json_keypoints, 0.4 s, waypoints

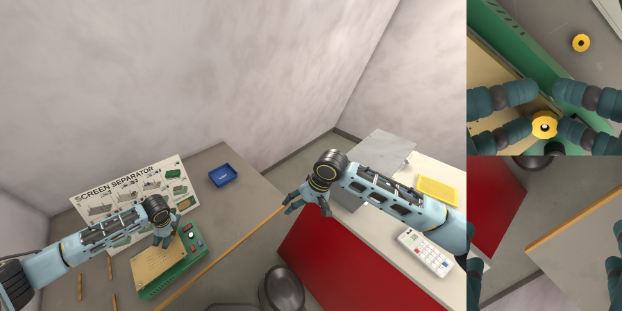R 419 -257 255, 0 0 -100, 0 100 0, 112, tips 19 -66 131, 19 66 131, -19 66 131, -19 -66 131. L 386 263 95, 2 9 -100, 99 -16 0, 9, tips 18 13 107, 19 -12 106, -19 -17 109, -19 18 109. Base. Head 0 43. Camera 137 -1 775, 73 0 -68, 0 -100 0
{"right": {"points": [418.7, -257.4, 374.7, 418.8, -323.3, 254.7, 418.5, -191.6, 254.7], "thumb": [18.6, -65.9, 131.1], "index": [18.6, 65.8, 131.2], "middle": [-18.6, 65.8, 131.2], "ring": [-18.6, -65.8, 131.2]}, "left": {"points": [384.1, 253.0, 214.7, 400.1, 261.1, 95.2, 371.9, 265.8, 95.1], "thumb": [18.4, 12.9, 107.1], "index": [18.6, -11.9, 106.2], "middle": [-18.6, -16.9, 109.0], "ring": [-18.6, 17.8, 109.0]}, "base": [0.0, 0.0, 0.000], "head": [0.000, 0.751]}

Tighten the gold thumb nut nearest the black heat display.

{"right": {"points": [418.3, -257.3, 374.9, 418.6, -323.2, 254.9, 418.3, -191.5, 254.8], "thumb": [18.6, -65.8, 131.2], "index": [18.6, 65.7, 131.2], "middle": [-18.6, 65.7, 131.2], "ring": [-18.6, -65.7, 131.2]}, "left": {"points": [385.0, 253.2, 215.1, 402.0, 259.4, 95.5, 373.5, 267.4, 95.6], "thumb": [18.4, 14.4, 107.6], "index": [18.6, -13.3, 106.7], "middle": [-18.6, -13.4, 106.5], "ring": [-18.6, 13.3, 106.6]}, "base": [0.0, -0.1, 0.000]}
